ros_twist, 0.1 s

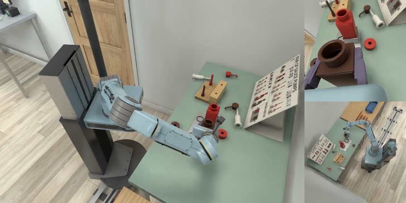R 591 -188 166, 28 88 -40, 96 -30 1, 55. Base. Camera 434 -776 925, -14 68 -72, 99 15 -4

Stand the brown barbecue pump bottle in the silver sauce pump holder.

twist: {linear: {x: -0.019, y: 0.083, z: 0.009}, angular: {x: 0.69, y: -0.24, z: -0.21}}
gripper: {position: 0.045}
cmd_vel: {linear: {x: 0.000, y: 0.000}, angular: {z: 0.00}}
